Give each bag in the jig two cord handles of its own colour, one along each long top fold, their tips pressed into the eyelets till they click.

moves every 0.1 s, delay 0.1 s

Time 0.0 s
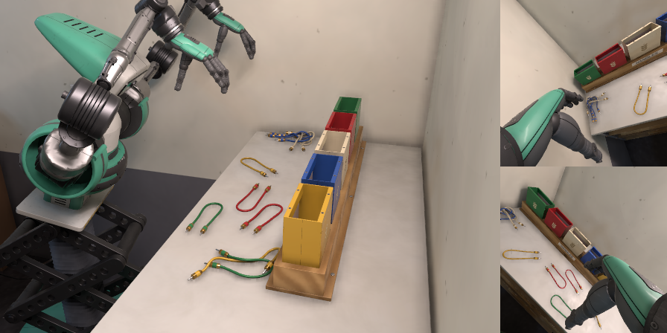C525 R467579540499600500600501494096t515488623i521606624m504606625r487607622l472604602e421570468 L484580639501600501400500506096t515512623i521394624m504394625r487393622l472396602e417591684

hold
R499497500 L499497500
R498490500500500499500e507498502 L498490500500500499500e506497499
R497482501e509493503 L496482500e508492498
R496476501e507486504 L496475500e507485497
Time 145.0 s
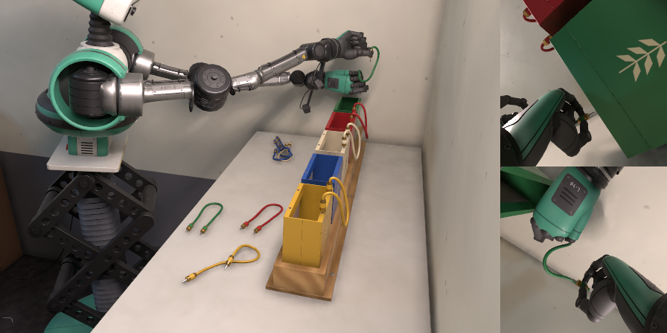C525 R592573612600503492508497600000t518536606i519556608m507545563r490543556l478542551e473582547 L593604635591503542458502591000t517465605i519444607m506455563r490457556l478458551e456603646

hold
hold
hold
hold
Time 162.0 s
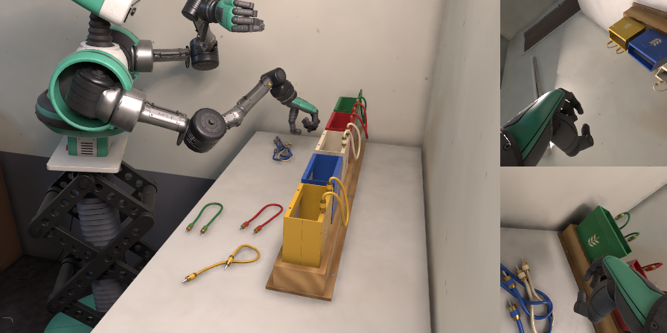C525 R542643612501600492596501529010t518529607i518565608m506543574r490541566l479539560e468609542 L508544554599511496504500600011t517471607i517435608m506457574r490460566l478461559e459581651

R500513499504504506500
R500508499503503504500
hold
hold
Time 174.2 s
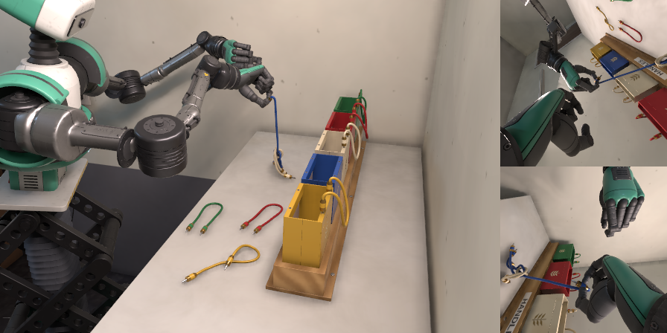C525 R513593561578562503519471594001t518535606i519557608m506545562r490543556l478542551e456583454 L507578595597510478522501598011t517471607i517435608m506457574r490460566l478461559e394609645

R499483499494486490500t501505497 L500502499
R499486499495488491500t501506497 L500500500
R499489499496491494500t500505497
R500492500497494496500
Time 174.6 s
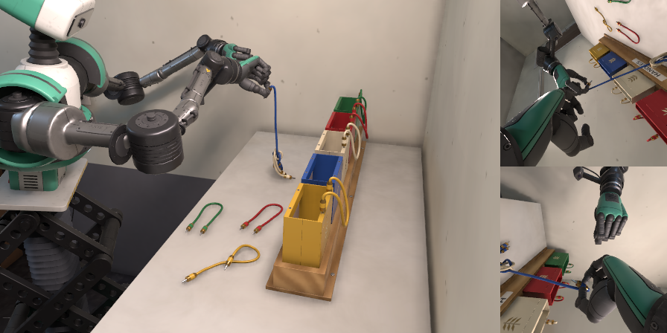C525 R513586561585551514498478597001t519535606i519556608m506545562r490543556l478542551e455579450 L507580594597510479521500598011t517471607i517435608m506457574r490460566l478461559e393609645

R500495500498496497500
hold
R499498500500499500500
R499499500
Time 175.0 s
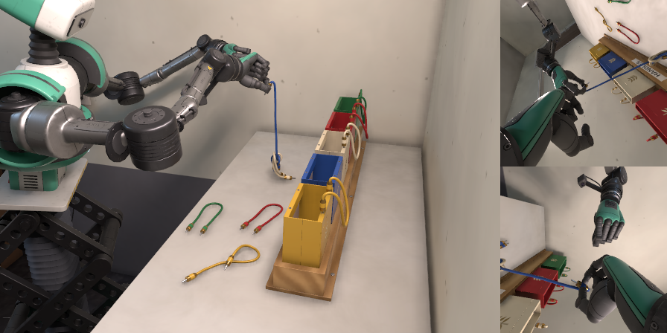C525 R513585561586549517492480598001t518535606i519556608m506545562r490543556l478542551e455578449 L507580594597510479521500598011t517471607i517435608m506457575r490460566l478461559e393609645

hold
hold
hold
hold
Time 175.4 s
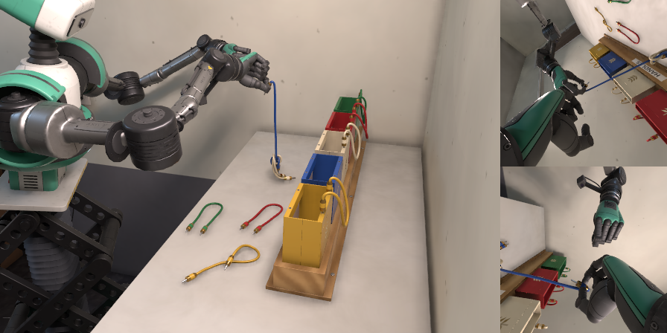C525 R513584561585549517492480598001t518535606i519556608m506545562r490543556l478542551e455578449 L507580594597510479521500598011t517471607i517435608m506457574r490460566l478461559e393609645

hold
hold
hold
hold
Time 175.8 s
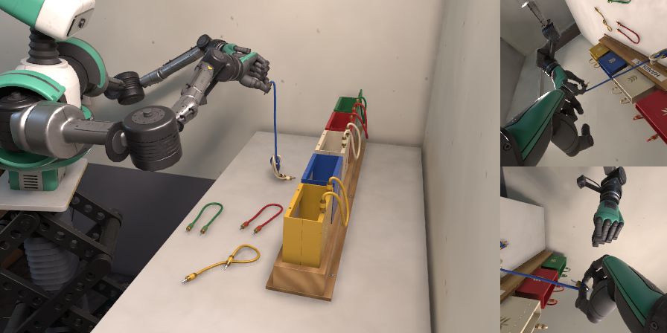C525 R513584561585549517492480598001t518535606i519556608m506545562r490543556l478542551e455578449 L507580594597510479521500598011t517471607i517435608m506457575r490460566l478461559e393609645

R500487502
R500475504
R499466505t501506497
R499466505
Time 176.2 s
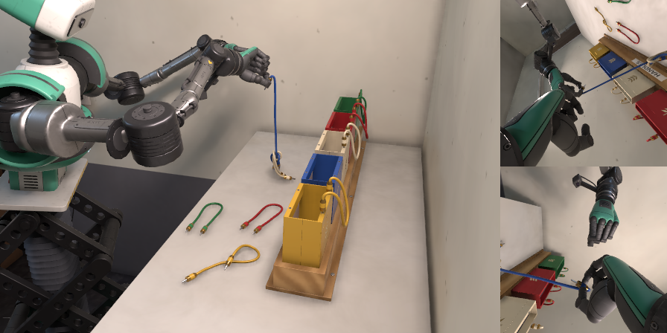C525 R513576563585549517492480598001t518535606i519556608m506545562r490543556l478542551e455573451 L507580594597510479521500598011t517471607i517435608m506457575r490460566l478461559e393609645

R500467505e500479508
R500471505
R500481502500500499500
hold
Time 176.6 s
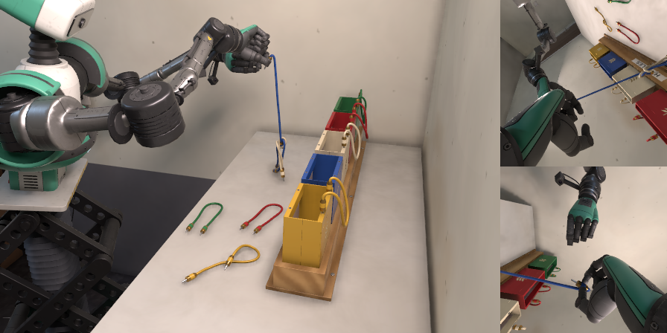C525 R513565564585549517492480598001t518535606i519556608m506545562r490543556l478542551e455567454 L507580594597510479521500598011t517471607i517435608m506457575r490460566l478461559e393609645

Ri501494497
R499499500t501508496i501493496
Rt501509495i501492495
Rt501510495i502491495
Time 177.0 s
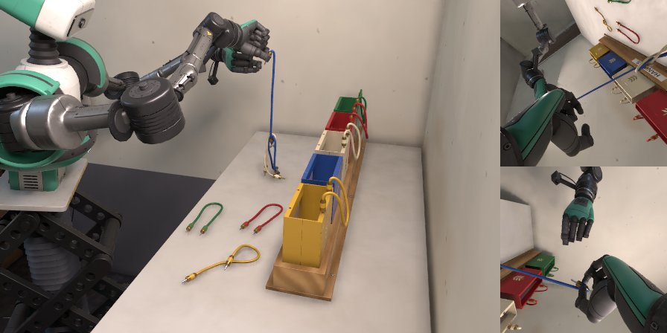C525 R513564564586549517492480598001t518535606i518556608m506545562r490543556l478542551e455567454 L507580594597510479521500598011t517471607i517435608m506457575r490460566l478461559e393609645

Rt501512494i502490494
R500500500i502489494
Rt501513493i502488493
hold
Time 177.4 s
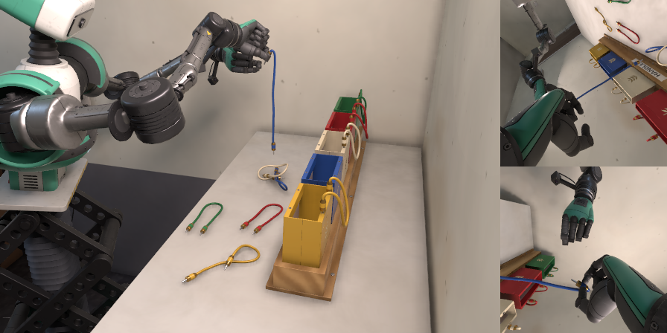C525 R513564564586549517492480598000t518535606i518556608m506545562r490543556l478542551e455567454 L507580594597510479521500598011t517471607i517435608m506457575r490460566l478461559e393609645

hold
hold
hold
hold
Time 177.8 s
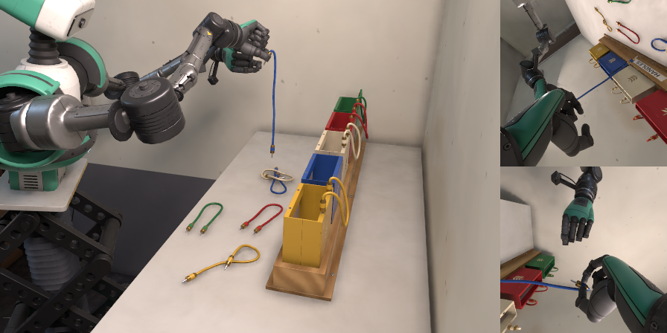C525 R513564565586549517492480598000t518536606i521556608m506545562r490543556l478542551e455567454 L507580594597510479521500598011t517471607i517435608m506457575r490460566l478461559e393609645

hold
hold
hold
hold
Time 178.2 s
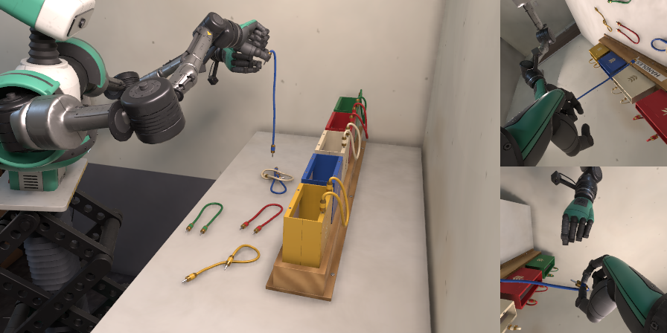C525 R513564565586549517492480598000t518536606i521556608m506545562r490543556l478542551e455567454 L507580594597510479521500598011t517471607i517435608m506457574r490460566l478461559e393609645

hold
hold
hold
hold
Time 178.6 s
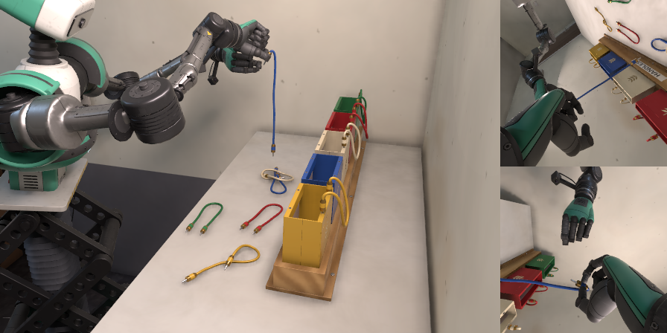C525 R513564564586549517492480598000t518536606i521556608m506545562r490543556l478542551e455567454 L507580594597510479521500598011t517471607i517435608m506457575r490460566l478461559e393609645

hold
hold
hold
Rt502513492i500488493
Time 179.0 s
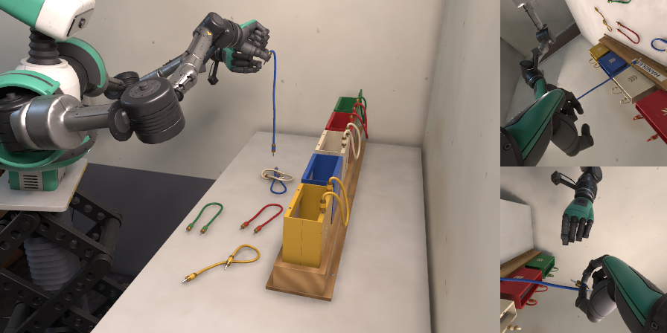C525 R513564564586549517492480598000t518536606i521556608m506545562r490543556l478542551e455567454 L507580594597510479521500598011t517471607i517435608m506457574r490460566l478461559e393609645

hold
hold
hold
hold
